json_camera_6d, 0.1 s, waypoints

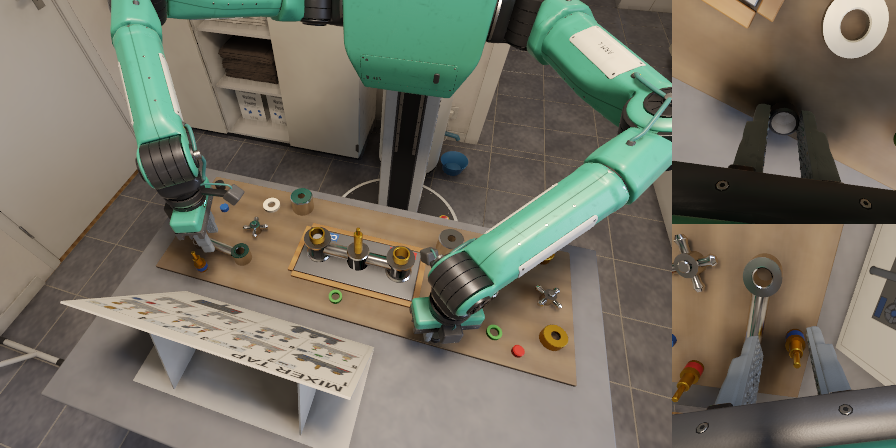R -255 26 755, 4 59 81, 4 81 -59, 37. L 190 208 711, 5 59 81, 100 -8 0, 23. Base. Camera 730, -4 -59 -80
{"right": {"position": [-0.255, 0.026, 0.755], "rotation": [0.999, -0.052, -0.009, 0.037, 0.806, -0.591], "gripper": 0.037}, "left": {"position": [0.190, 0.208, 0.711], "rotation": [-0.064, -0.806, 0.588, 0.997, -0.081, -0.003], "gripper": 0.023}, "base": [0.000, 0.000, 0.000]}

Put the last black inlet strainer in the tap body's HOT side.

{"right": {"position": [-0.285, 0.032, 0.756], "rotation": [0.994, 0.064, -0.092, -0.106, 0.800, -0.590], "gripper": 0.037}, "left": {"position": [0.191, 0.208, 0.711], "rotation": [-0.062, -0.805, 0.590, 0.997, -0.078, -0.002], "gripper": 0.000}, "base": [0.000, 0.000, 0.000]}
